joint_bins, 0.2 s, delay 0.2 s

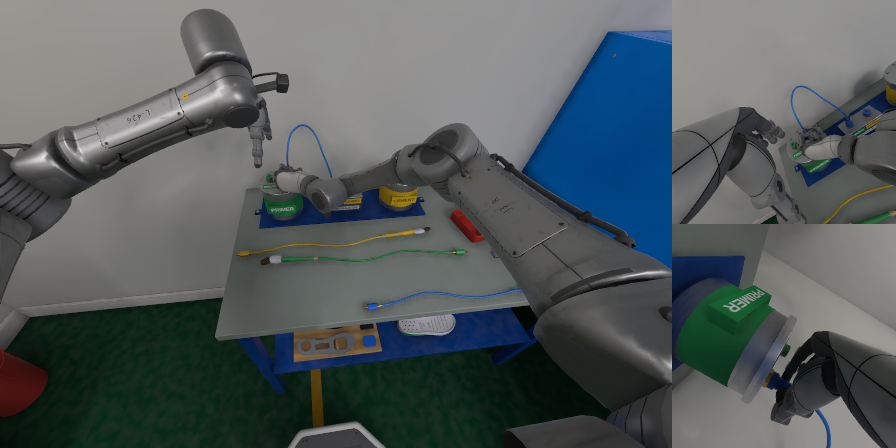R joints 86 23 -121 55 -56 -33 92, 864 50 167, 99 -1 -14, 1 100 0, 2, tips 18 39 121, 19 67 123, 7 48 68, -11 47 60. L joints 77 43 -54 110 55 -97 74, 685 86 351, 0 0 -100, -100 0 0, 104, tips 9 10 133, 25 -112 135, 6 -113 135, -11 -113 131. Torso joints 761. Base. Camera 138 -10 642, 69 -9 -71, -13 -99 0

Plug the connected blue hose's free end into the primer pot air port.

128 131 129 137 134 125 119 11 128 127 127 128 129 128 128 128 128 128 128 128 128 128 128 128 128 128 128 255 128 128 128 128 128 128 128 128 128 128 128 128 128 128 128 128
